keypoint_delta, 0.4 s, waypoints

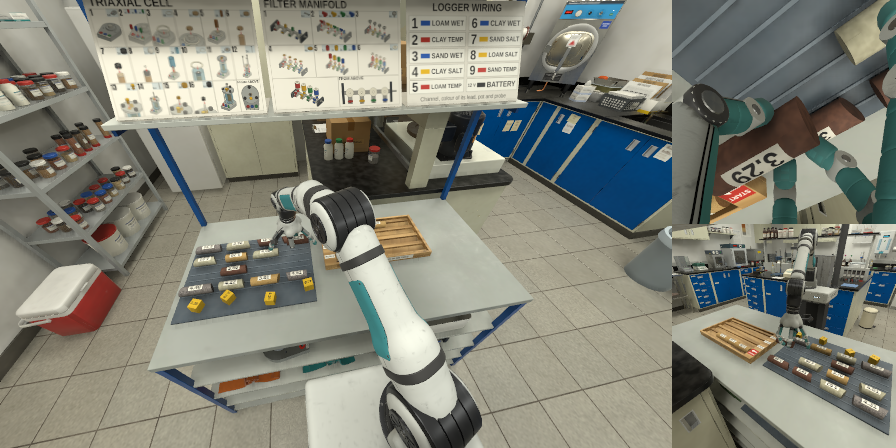R -185 704 664, -3 98 17, -18 -18 97, 34, tips 0 -26 146, 91 -30 144, 13 20 146, -14 20 146, -92 -30 144. Base. Camera 1663, 0 68 74, 100 0 0

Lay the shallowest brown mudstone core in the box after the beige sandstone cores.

R603494540497497513503502484t500523487i498501501m495481490r506480490l502501501 B500500500
